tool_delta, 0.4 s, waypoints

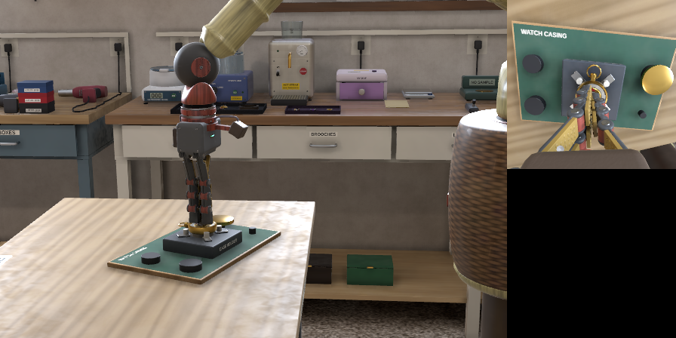R -103 419 1432, 0 100 0, 35 0 94, 0. Camera 492, 0 23 97, 100 2 0

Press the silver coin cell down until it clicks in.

R500501510500500500500
